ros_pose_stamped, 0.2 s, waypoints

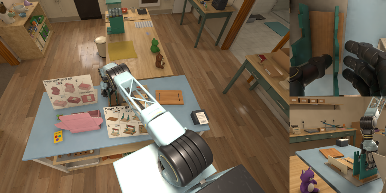R 930 120 111, 1 7 -100, 28 96 7, 20, tips 0 -22 176, 30 21 178, 0 21 178, -30 21 178. Camera 7 172 1215, 53 -26 -80, -43 -90 0
pose: {position: {x: 0.9299, y: 0.1201, z: 0.1108}, orientation: {x: 0.142, y: 0.989, z: 0.037, w: 0.002}}
gripper: {position: 0.0201}
thumb: {thumb_x: 0.0000, thumb_y: -0.0224, thumb_z: 0.1759}
index: {index_x: 0.0303, index_y: 0.0210, index_z: 0.1783}
middle: {middle_x: 0.0000, middle_y: 0.0210, middle_z: 0.1783}
ring: {ring_x: -0.0303, ring_y: 0.0210, ring_z: 0.1783}

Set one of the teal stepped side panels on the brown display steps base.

pose: {position: {x: 0.9301, y: 0.1204, z: 0.1113}, orientation: {x: 0.142, y: 0.989, z: 0.037, w: 0.003}}
gripper: {position: 0.0098}
thumb: {thumb_x: 0.0000, thumb_y: -0.0174, thumb_z: 0.1759}
index: {index_x: 0.0303, index_y: 0.0151, index_z: 0.1783}
middle: {middle_x: 0.0000, middle_y: 0.0151, middle_z: 0.1783}
ring: {ring_x: -0.0303, ring_y: 0.0151, ring_z: 0.1783}
